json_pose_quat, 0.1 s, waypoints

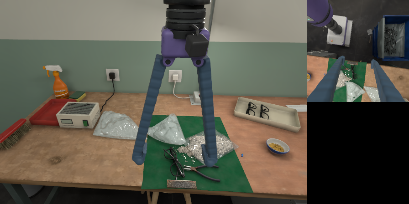R 391 462 223, 1 0 -100, -2 100 0, 150. Camera 65 495 577, 86 5 -51, 6 -100 0
{"arm": {"position": [0.391, 0.462, 0.223], "rotation": [0.003, -0.011, 1.000, 0.000], "gripper": 0.150}}

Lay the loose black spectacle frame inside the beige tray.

{"arm": {"position": [0.411, 0.460, 0.213], "rotation": [0.000, 0.000, 1.000, 0.000], "gripper": 0.121}}
